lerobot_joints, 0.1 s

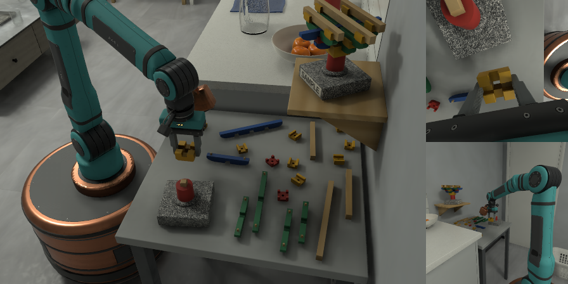R joints 36 -1 108 1 73 -122, 527 -331 91, 0 1 -100, -100 7 0, 51. Base. Camera 762 -1138 805, -15 76 -64, 99 14 -7
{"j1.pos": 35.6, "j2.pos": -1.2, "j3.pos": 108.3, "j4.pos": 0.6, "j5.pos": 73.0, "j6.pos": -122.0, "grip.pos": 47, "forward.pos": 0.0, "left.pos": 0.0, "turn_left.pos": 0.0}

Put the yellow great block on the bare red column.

{"j1.pos": 39.3, "j2.pos": 2.0, "j3.pos": 101.3, "j4.pos": -0.1, "j5.pos": 76.6, "j6.pos": -127.9, "grip.pos": 38, "forward.pos": 0.0, "left.pos": 0.0, "turn_left.pos": 0.0}
